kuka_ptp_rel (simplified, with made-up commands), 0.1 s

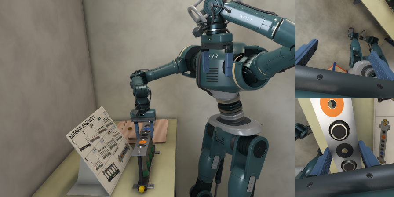R joints 75 22 -86 97 -104 90 14, 436 -46 159, 0 0 -100, 87 -49 0, 56. L joints 146 71 -103 119 127 -115 54, 290 308 475, 0 0 -100, 0 -100 0, 110. Torso joints 478. Base. Camera 842 1045 615, -36 -90 -24, -92 39 -8

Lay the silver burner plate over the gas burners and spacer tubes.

R: PTP_REL {A1 -0.15, A2 -0.02, A3 -0.10, A4 -0.12, A5 -0.15, A6 -0.16, A7 -0.08}
R: GRIP(45.8)
